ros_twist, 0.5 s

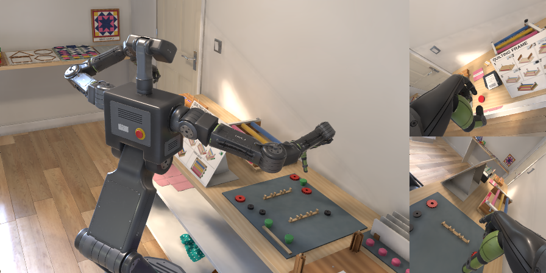R 383 -536 995, 0 0 -100, 43 90 0, 71, tips 15 -12 123, 15 104 124, 6 44 74, -10 40 66, -22 39 59. L 400 267 1168, 0 -1 -100, -96 27 0, 16, tips 17 -26 107, 17 -69 108, 6 -44 74, -10 -40 66, -22 -39 60. Base. Camera -1160 -953 1857, 78 44 -44, 52 -85 6

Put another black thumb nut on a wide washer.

right_twist: {linear: {x: -0.001, y: -0.001, z: 0.000}, angular: {x: 0.00, y: 0.00, z: 0.00}}
right_gripper: {position: 0.071}
right_thumb: {thumb_x: 0.000, thumb_y: 0.000, thumb_z: 0.000}
right_index: {index_x: 0.000, index_y: 0.000, index_z: 0.000}
right_middle: {middle_x: 0.000, middle_y: 0.000, middle_z: 0.000}
right_ring: {ring_x: 0.000, ring_y: 0.000, ring_z: 0.000}
right_little: {little_x: 0.000, little_y: 0.000, little_z: 0.000}
left_twist: {linear: {x: 0.000, y: -0.001, z: 0.000}, angular: {x: 0.00, y: 0.00, z: 0.00}}
left_gripper: {position: 0.016}
left_thumb: {thumb_x: 0.000, thumb_y: 0.000, thumb_z: 0.000}
left_index: {index_x: 0.000, index_y: 0.000, index_z: 0.000}
left_middle: {middle_x: 0.000, middle_y: 0.000, middle_z: 0.000}
left_ring: {ring_x: 0.000, ring_y: 0.000, ring_z: 0.000}
left_little: {little_x: 0.000, little_y: 0.000, little_z: 0.000}
cmd_vel: {linear: {x: -0.002, y: -0.001}, angular: {z: -0.467}}
